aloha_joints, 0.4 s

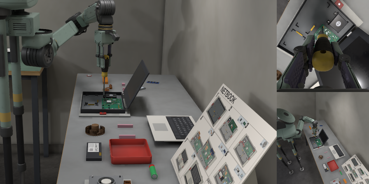R joints -67 104 56 130 -123 -105 159, 523 -10 187, 0 0 -100, 78 63 -1, 31. Torso joints 599. Base. Camera 486 -1881 592, 10 96 -28, 99 -9 4
[-1.175, 1.809, 0.985, 2.272, -2.152, -1.828, 2.782, 0.26, 0.599, 0.000, 0.000, 0.000]

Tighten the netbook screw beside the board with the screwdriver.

[-1.268, 1.958, 1.025, 2.271, -2.216, -1.697, 2.216, 0.18, 0.598, 0.000, 0.000, 0.000]
